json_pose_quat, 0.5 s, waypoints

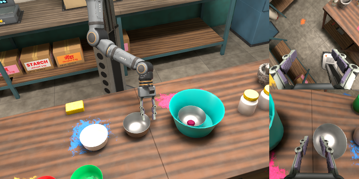R 533 -528 72, 35 -53 -77, -73 -67 13, 37. L 389 329 511, 39 14 -91, 11 -99 -11, 106. Camera 911 -1159 913, -43 61 -67, 85 52 -8
{"right": {"position": [0.533, -0.528, 0.072], "rotation": [0.190, 0.870, -0.361, 0.278], "gripper": 0.037}, "left": {"position": [0.389, 0.329, 0.511], "rotation": [0.064, -0.976, -0.044, -0.205], "gripper": 0.106}}

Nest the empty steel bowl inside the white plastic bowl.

{"right": {"position": [0.535, -0.532, 0.065], "rotation": [0.185, 0.870, -0.362, 0.279], "gripper": 0.000}}
